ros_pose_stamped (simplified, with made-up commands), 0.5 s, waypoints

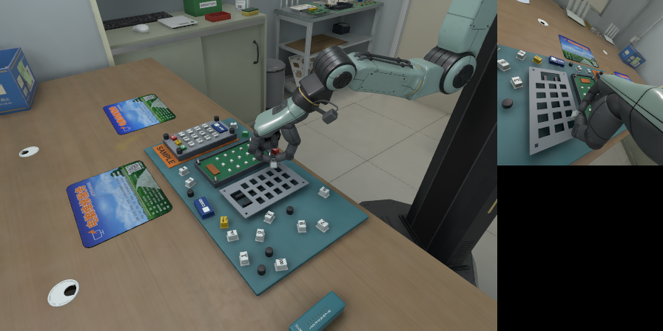R 551 103 52, -1 0 -100, 98 -19 -1, 1, tips 22 41 129, 24 69 131, 8 53 77, -13 51 68. Base. Camera 656 705 522, -6 -78 -62, -100 9 -2
pose: {position: {x: 0.5513, y: 0.1025, z: 0.0520}, orientation: {x: -0.770, y: -0.638, z: 0.006, w: 0.004}}
gripper: {position: 0.0008}
thumb: {thumb_x: 0.0220, thumb_y: 0.0412, thumb_z: 0.1287}
index: {index_x: 0.0243, index_y: 0.0689, index_z: 0.1309}
middle: {middle_x: 0.0080, middle_y: 0.0533, middle_z: 0.0769}
ring: {ring_x: -0.0133, ring_y: 0.0507, ring_z: 0.0683}
base: {forward: 0.0000, left: 0.0000, turn_left: 0.000}

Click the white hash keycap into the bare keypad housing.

pose: {position: {x: 0.6012, y: 0.0354, z: 0.0518}, orientation: {x: -0.624, y: -0.782, z: 0.001, w: -0.001}}
gripper: {position: 0.0000}
thumb: {thumb_x: 0.0232, thumb_y: 0.0460, thumb_z: 0.1267}
index: {index_x: 0.0248, index_y: 0.0657, index_z: 0.1287}
middle: {middle_x: 0.0080, middle_y: 0.0533, middle_z: 0.0768}
ring: {ring_x: -0.0133, ring_y: 0.0509, ring_z: 0.0681}
base: {forward: 0.0000, left: 0.0000, turn_left: -0.001}
